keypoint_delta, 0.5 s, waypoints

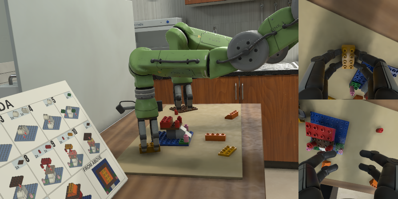R 99 270 1111, -1 100 0, -1 0 100, 51, tips 19 -34 133, 18 33 133, -18 33 133, -18 -33 133. L -26 336 945, 0 100 0, -9 0 100, 26, tips 18 20 146, 18 -21 146, -18 -21 146, -18 21 146. Base. Camera 366, -2 20 98, 100 8 0

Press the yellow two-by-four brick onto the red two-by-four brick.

R499525630456501513550500490t500500500i500500500m500500500r500500500 L503465505499500484499500516t500472486i500539478m500538479r500462479 B500500500
